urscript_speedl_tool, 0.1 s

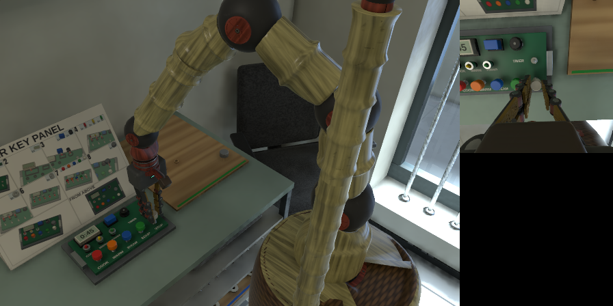R -197 874 809, 1 100 0, 70 0 72, 23. Base. Camera 946, 1 63 78, 100 -2 0

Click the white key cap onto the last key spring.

speedl(in_tool([0.002, -0.005, 0.014, 0.00, 0.00, 0.00]), a=5)
rq_move(227)
set_base([0.000, 0.000, 0.00])
